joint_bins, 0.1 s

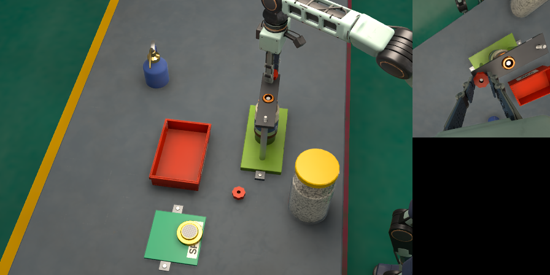R joints -4 48 -36 56 26 84 161, 637 -136 237, -1 0 -100, 11 99 0, 36. Torso joints 439. Camera 444 967 1416, 21 -56 -80, -95 -30 -4

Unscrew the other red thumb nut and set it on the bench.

128 128 129 128 127 128 123 0 128
